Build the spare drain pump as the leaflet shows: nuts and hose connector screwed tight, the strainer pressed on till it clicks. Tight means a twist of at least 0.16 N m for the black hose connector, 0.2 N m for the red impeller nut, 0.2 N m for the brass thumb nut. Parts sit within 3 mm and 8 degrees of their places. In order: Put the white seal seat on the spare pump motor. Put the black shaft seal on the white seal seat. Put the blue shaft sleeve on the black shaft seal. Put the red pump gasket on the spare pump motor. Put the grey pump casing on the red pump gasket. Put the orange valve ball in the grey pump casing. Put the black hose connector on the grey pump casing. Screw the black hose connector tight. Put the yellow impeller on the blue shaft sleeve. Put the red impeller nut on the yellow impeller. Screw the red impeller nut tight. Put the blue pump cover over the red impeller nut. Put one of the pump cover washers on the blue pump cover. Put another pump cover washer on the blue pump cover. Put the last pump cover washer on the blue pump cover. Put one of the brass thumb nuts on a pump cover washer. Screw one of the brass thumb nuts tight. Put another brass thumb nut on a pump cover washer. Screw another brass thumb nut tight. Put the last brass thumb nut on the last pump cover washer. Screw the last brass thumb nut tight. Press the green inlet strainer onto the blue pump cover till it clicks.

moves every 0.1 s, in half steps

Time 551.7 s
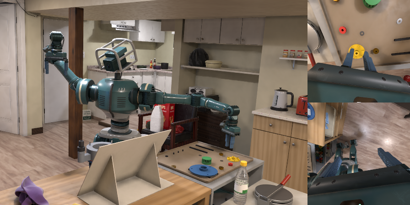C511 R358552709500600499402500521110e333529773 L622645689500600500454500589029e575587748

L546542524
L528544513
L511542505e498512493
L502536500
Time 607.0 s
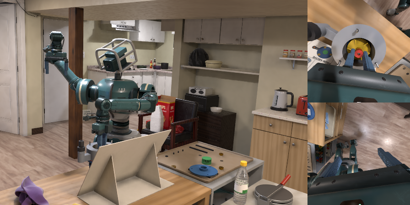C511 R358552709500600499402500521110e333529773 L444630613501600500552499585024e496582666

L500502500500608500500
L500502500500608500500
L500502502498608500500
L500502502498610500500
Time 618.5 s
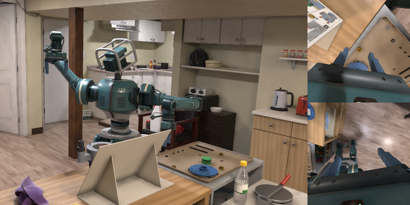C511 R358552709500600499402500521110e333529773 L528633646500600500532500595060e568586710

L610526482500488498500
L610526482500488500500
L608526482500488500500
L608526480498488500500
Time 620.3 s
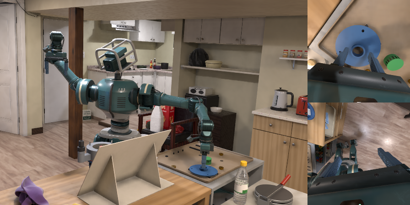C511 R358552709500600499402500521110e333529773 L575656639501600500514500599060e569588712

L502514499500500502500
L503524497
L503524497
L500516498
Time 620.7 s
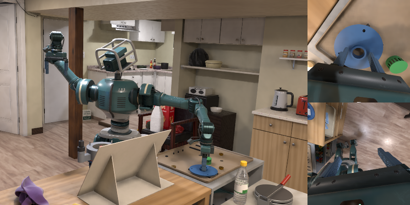C511 R358552709500600499402500521110e333529773 L576660638500600500514500599060e568589711

L500508500
hold
hold
L500500500500500500476
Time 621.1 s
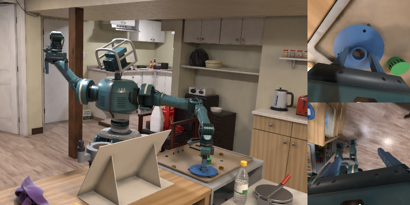C511 R358552709500600499402500521110e333529773 L576661638500600500514500599060e568589711

hold
hold
hold
hold
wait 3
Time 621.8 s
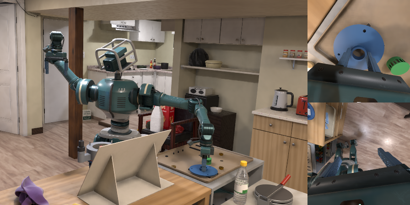C511 R358552709500600499402500521110e333529773 L576661638500600500514500599046e568589711

L498476500
L494450500
L478426505
L459412508
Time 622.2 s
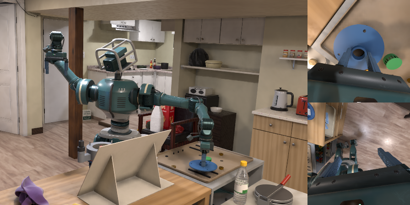C511 R358552709500600500402500521110e333529773 L573652639500600500514500599046e569588713

L440414510
L425424512
L414438516
L405450517
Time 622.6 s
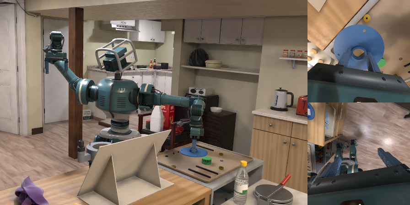C511 R358552709500600500402500521110e333529773 L558636641500600500514500599046e570586715

L399462518
L394468519
L394472519
L395476517
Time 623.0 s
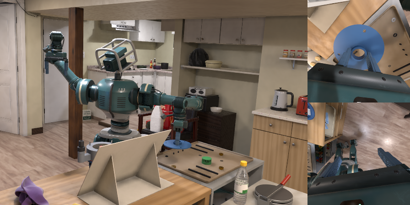C511 R358552709500600500402500521110e333529773 L536628645500600500514500599046e569585712

Re500500500 L394476513e480490458
L393476508
L395474500
L395476492
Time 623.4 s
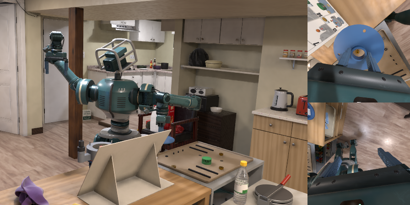C511 R358552709500600499402500521110e333529773 L514623646500600500514500599046e563583701

L395476482
L397474474
L402474465
L403476457e420476433
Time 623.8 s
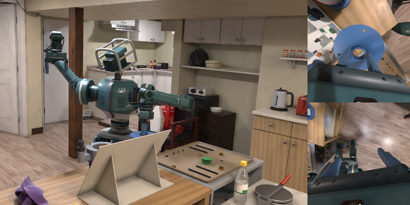C511 R358552709500600499402500521110e333529773 L492618641500600500514500599046e549581685

L405476450
L408474446
L410476447
L409476444
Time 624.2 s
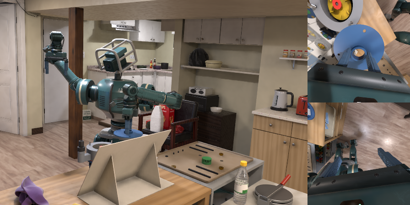C511 R358552709500600499402500521110e333529773 L472613630500600500514500599046e530576673

L409478444
L411480445
L416486448
L425494452
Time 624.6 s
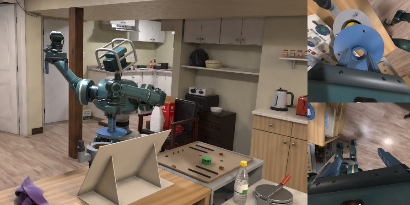C511 R358552709500600499402500521110e333529773 L452609619500600500514500599046e506572667

L445506464498502500500
L467520477
L486532488
L497536495
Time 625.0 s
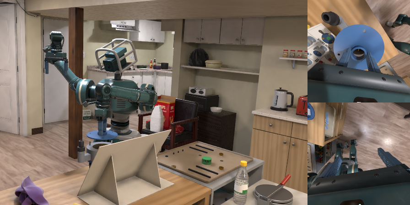C511 R358552709500600499402500521110e333529773 L444613613500600500515500599046e494573667

L500530498
L500522500
L500516500
L502514500
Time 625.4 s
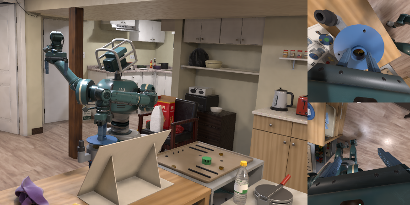C511 R358552709500600499402500521110e333529773 L444618613500600500515500599046e495576666

hold
hold
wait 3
L500500500
L500504502500498500500
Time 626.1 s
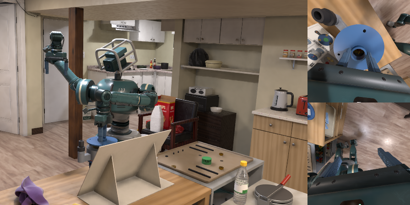C511 R358552709500600499402500521110e333529773 L444619613500600499515500599046e496577666

L498508501
L500508500
L500510500
L500510500
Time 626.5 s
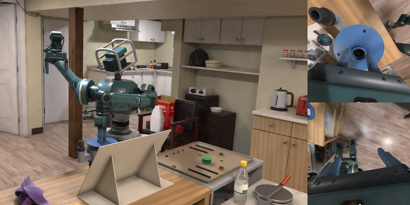C511 R358552709500600499402500521110e333529773 L444621613500600500514500599046e496578666

L500510500
L500510500
L500510500
L500508500
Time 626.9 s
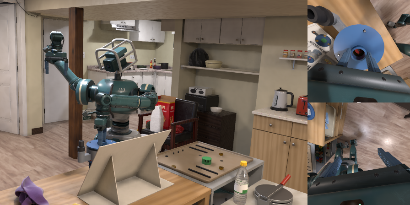C511 R358552709500600499402500521110e333529773 L444624613500600500514500599046e496579666

L500508502
L500510502
L500508500
hold
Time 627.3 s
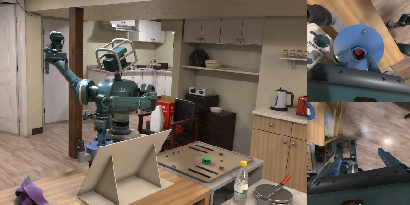C511 R358552709500600499402500521110e333529773 L444626613500600499514501599046e496580666

hold
hold
L500502500500500500514
L500502500500500500511
hold
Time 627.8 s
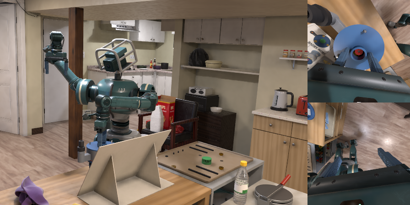C511 R358552709500600499402500521110e333529773 L444626613500600499514501599057e496580666

hold
L501488502
L505466503
L520452509
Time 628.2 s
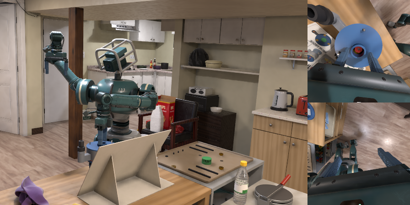C511 R358552709500600499402500521110e333529773 L445622614500600499514501599057e497579666

L545452517500498500500
L569466528502496500500
L588484536502492500500
L599502541500492500472
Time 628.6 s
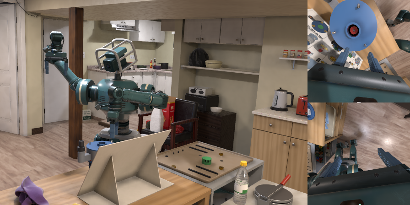C511 R358552709500600499402500521110e333529773 L460616620500600499510501599055e513576668

L601514542500492500500
L600520544502492500500
L598522543502492500500
L599524541502492500500
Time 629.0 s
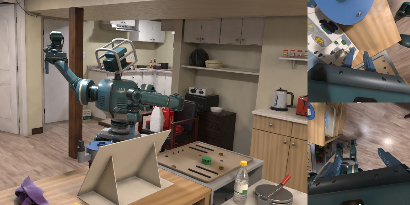C511 R358552709500600499402500521110e333529773 L482620629500600499505501600029e535580676

L597522541502492500500
L599522541502494499500
L599522541502494499500
L597522541500492500500
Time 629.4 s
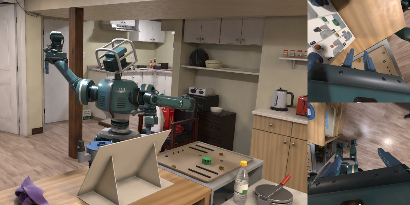C511 R358552709500600499402500521110e333529773 L503624638500600500499500600029e553583689

L597522541500492500500
L599520541500494500500
L599520541502494500500
L597522539502492499500
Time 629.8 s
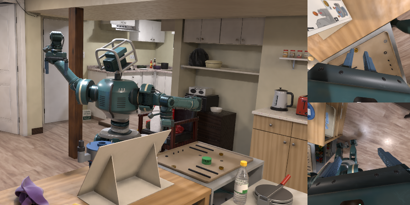C511 R358552709500600499402500521110e333529773 L524629647499600500494500600029e566585706

L597522539500492498500
L597522541500492500500
L597520541500494500500
L599520541500494500500
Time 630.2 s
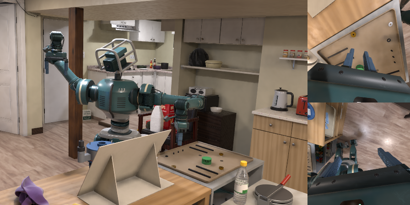C511 R358552709500600499402500521110e333529773 L545634656500600500489500599029e573585723

L597520539500492500500
L597522541502492500500
L597522541500492498500e508500558
L599522541500494498500e505502555
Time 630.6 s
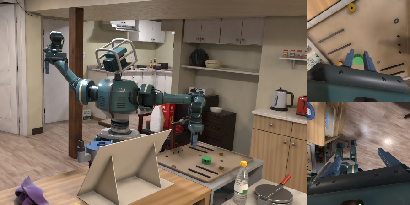C511 R358552709500600499402500521110e333529773 L566638665500600500483500599029e575584738

L597520539500494500500e502502548
L597520539500492500500
L597522539500492498500
L599524541500492498500
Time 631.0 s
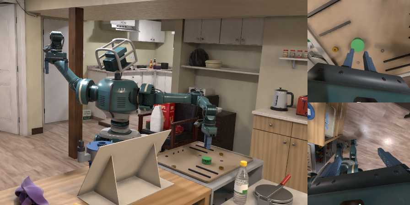C511 R358552709500600499402500521110e333529773 L587643674499600500478500598029e575584747

L599524541500492500500
L594526538500492500500e499502512
L584530533500494498500e501510502
L564536526500496498500e501508494
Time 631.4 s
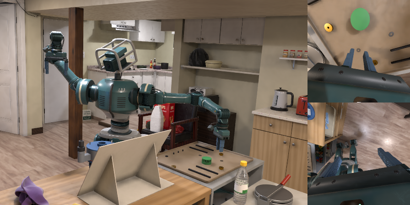C511 R358552709500600499402500521110e333529773 L606649682499600500473500596029e575584749

L539540516
L519540507
L508536502
L502530500
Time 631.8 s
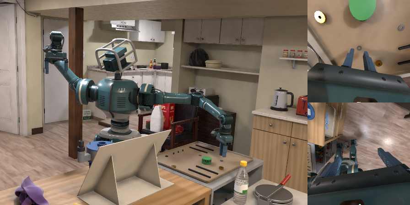C511 R358552709500600499402500521110e333529773 L610657683499600501473499596029e575585747

L498522500
L498514500
hold
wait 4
L500502500
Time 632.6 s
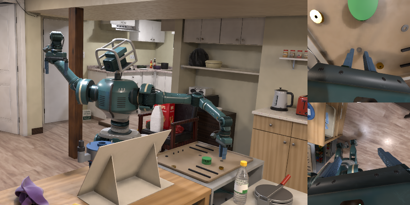C511 R358552709500600499402500521110e333529773 L610660683500600500473499596029e575585746

L498504501
L495508503
L498510501
L500510500
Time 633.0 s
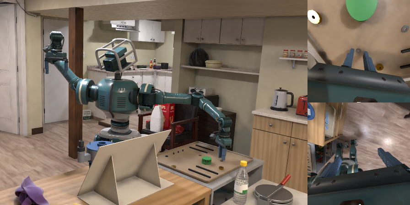C511 R358552709500600499402500521110e333529773 L609661684500600501473499596029e575585747

L500510500
L500510500
L500510500
L500512500
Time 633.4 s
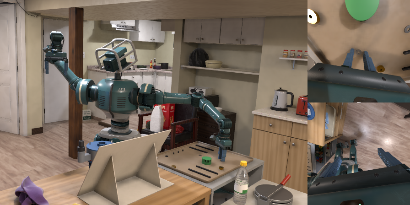C511 R358552709500600499402500521110e333529773 L609663684500600500473499596029e575585746

L500512500
L500510500
L500500500
hold
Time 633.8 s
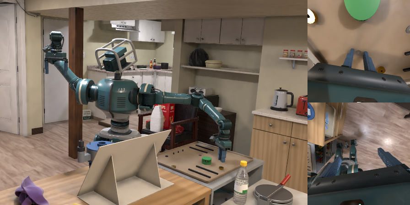C511 R358552709500600499402500521110e333529773 L609664684500600501473499596029e575585745

hold
hold
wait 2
L500500500500500500483
hold
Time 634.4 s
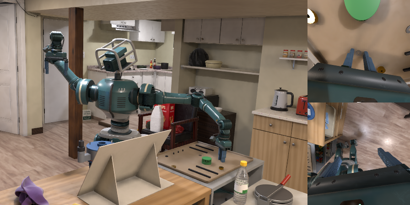C511 R358552709500600499402500521110e333529773 L609664684500600501473499596025e575585745

hold
hold
hold
L500500500500500500493
L500500500500500500504
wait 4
L495476497
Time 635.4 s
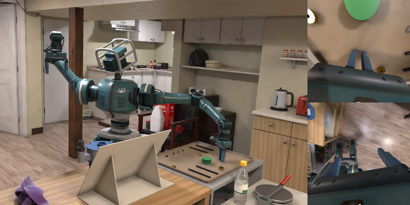C511 R358552709500600499402500521110e333529773 L609664684500600501473499596017e575585745

L483452494
L458436485500504500500
L434434475500508500500
L415442468500514500500
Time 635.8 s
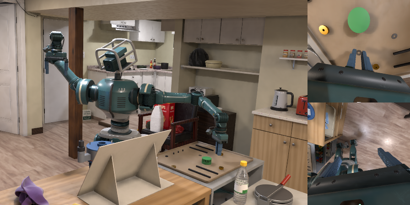C511 R358552709500600499402500521110e333529773 L601652680500600500475500597017e575583749

L405454466500518502500e500502498
L402462463500518502500e501506488
L399468460500518502500e501504478
L396472462502518500500e501502469
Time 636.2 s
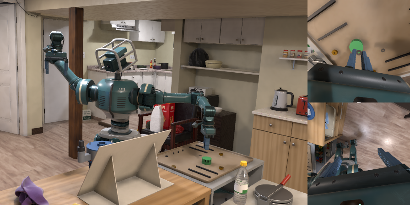C511 R358552709500600499402500521110e333529773 L580643672500600500488500599017e575584747

L396472462500516500500e500504457
L398472462500516502500
L400470463500516502500
L398470462500516500500
